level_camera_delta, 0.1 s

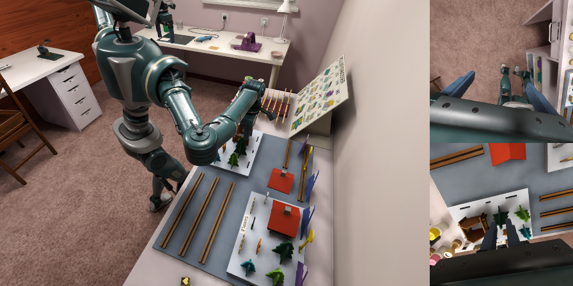R 133 578 623, 0 100 0, -37 0 -93, 19. L -265 400 1203, 0 100 0, 69 0 -73, 110. Base. Camera 1601, 0 71 71, 100 0 0

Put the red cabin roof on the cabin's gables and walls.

R534513471500502500511 L500500500
